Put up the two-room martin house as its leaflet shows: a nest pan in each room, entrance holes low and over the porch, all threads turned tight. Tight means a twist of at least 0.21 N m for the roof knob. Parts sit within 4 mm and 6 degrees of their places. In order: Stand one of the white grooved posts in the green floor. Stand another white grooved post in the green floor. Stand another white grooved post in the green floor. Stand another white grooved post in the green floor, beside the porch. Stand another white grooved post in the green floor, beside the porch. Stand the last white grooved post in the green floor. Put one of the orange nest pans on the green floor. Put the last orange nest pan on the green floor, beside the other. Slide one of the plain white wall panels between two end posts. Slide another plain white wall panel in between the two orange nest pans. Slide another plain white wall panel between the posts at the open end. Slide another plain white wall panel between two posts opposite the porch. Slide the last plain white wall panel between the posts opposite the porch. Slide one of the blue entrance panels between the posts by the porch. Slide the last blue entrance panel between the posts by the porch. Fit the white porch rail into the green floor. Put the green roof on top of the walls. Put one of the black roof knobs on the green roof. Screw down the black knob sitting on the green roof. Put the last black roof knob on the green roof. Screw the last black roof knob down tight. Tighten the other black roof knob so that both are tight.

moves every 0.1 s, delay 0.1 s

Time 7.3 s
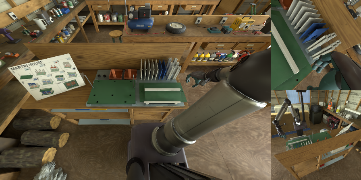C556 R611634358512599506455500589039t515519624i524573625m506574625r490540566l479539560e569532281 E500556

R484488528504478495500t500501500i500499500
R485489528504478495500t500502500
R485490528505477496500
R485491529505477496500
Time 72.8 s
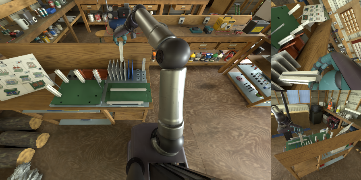C556 R477589412493593536400492500020t515530624i524564625m506565625r490542556l478542551e536544314 E500556

R444499465498500503500
R444499466498500503500
R444499465498500502500
R443498465498499502500
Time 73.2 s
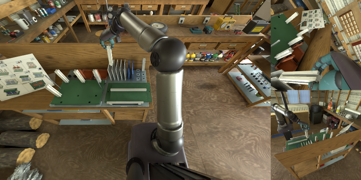C556 R457589401490594533401490500020t515530624i524564625m506565625r490542556l478542551e531541308 E500556

R443499465498499502500
R444499466498500503500
R444499466498500503500
R444502466498500503500
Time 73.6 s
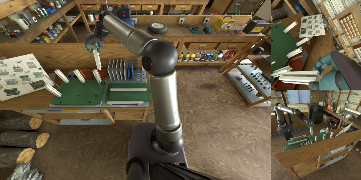C556 R439589390488594531401488500020t515530624i524564625m506565625r490542556l478542551e524541305 E500556

R444506466498500502500
R446514467498500502500
R448521468498500503500
R452530470
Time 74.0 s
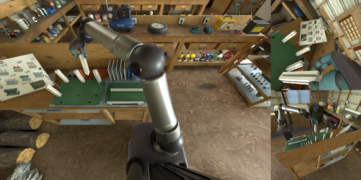C556 R417592378486595528401485500020t515530624i524564625m506565625r490542556l478542551e515543304 E500556

R456537472498499503500e473512498
R460544474e474514500
R464549477498500503500
R466551478
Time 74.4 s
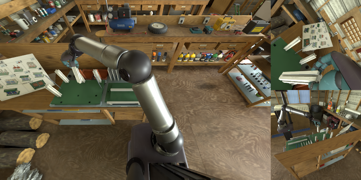C556 R401606369483595526402482500020t515530624i524564625m506565625r490542556l478542551e507547303 E500556

R468551480498500503500
R471548481
R476544485499500502500
R484536488
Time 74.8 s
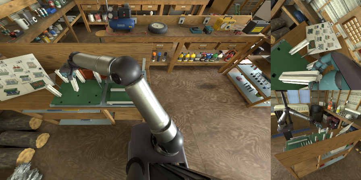C556 R391622363481595524402480501020t515530624i524564625m506565625r490542556l478542551e499553306 E500556

R492528493499500501500
R498519496
R500510499
hold
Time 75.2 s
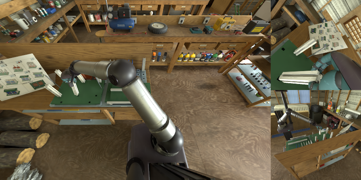C556 R387634360480595522402479501020t515530624i524564625m506565625r490542556l478542551e495558308 E500556

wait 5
R502498499
hold
hold
Rm500490496r500501500l501499503
R501499499
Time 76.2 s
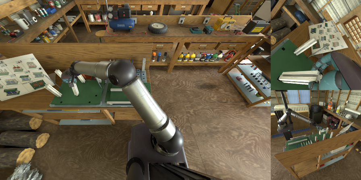C556 R387634360480595522402479501020t515530624i524564625m506565625r490542556l478542551e495559308 E500556

Rl501499503
Rl501499502
Rl501499502
Rl501499502
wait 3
R501500499500502500500
R501502499500504500500
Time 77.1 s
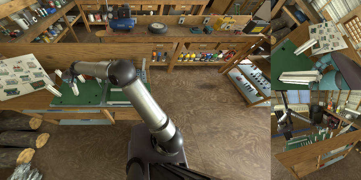C556 R387634360480595522402479501020t515530624i524564625m506565625r490543556l479540556e495559308 E500556

R501503499499505499500
R500503498499505499500
R501503498
R501503499
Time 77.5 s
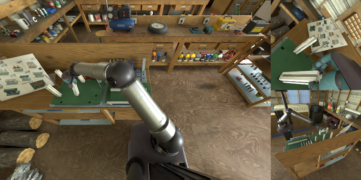C556 R386635360482596523402480506020t515530624i524564625m506565625r490543556l479540556e494559306 E500556

R504502502
R505501503
R500500497504500496500
R493499489508500492500
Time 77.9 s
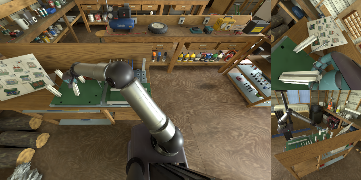C556 R387636361482596523402480507020t515530624i524564625m506565625r490543556l479540556e494559307 E500556

R486499482512500490500
R484499480513500489500
R485500481512500489500
R486501482511500490500
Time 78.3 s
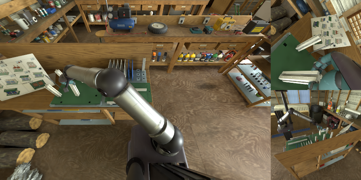C556 R384637358490595531401488506020t515529624i524564625m506565625r490543556l479540556e486559297 E500556

R490503487508500494500
R495505492
R499505497
R501504499
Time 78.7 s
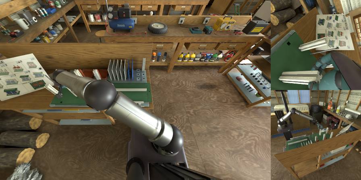C556 R380637353500591542400498505020t515529624i524564625m506565625r490543556l479540556e479562288 E500556

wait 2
Rt501514496i499493498m500492497l500499501
Rt500505499i500498499m500497499
Rt500499500i500501500m500501500l500501500
Rt500497500i500503500m500503500l500501499
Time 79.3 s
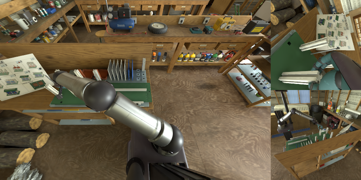C556 R380639353500590543400498505020t515529624i524564625m507565625r490543556l479539556e479563288 E500556

Rt500495500i500505500m500505500
Rt501494500i500507500m500506500r500498503l500500502
R502498499500500500500i500505500m500504500r500499503l500500502
Rt500498500r500498506
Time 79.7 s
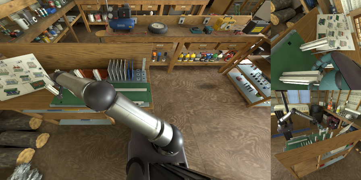C556 R380639353500590543400498505031t515524624i524569625m507570625r490543557l478540556e479563288 E500556

R501496499r500499504l501500502
R501488499
R501477499r500500502
R501463499r500500502
